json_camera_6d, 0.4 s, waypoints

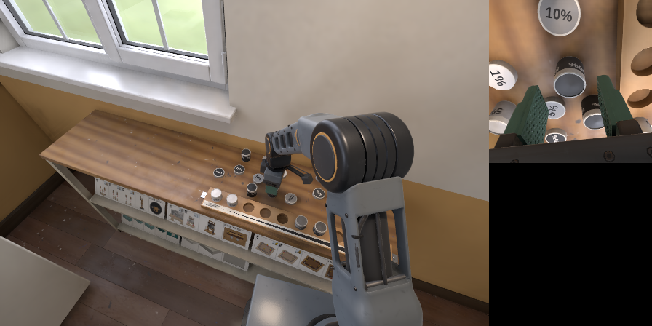R 99 68 789, 0 64 77, -34 72 -60, 54. Base. Camera 718, 0 -64 -77
{"arm": {"position": [0.099, 0.068, 0.789], "rotation": [0.939, 0.261, -0.222, -0.343, 0.723, -0.599], "gripper": 0.054}, "base": [0.000, 0.000, 0.000]}

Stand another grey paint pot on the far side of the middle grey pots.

{"arm": {"position": [0.099, 0.089, 0.818], "rotation": [0.939, 0.264, -0.220, -0.344, 0.725, -0.597], "gripper": 0.054}, "base": [0.000, 0.000, 0.000]}
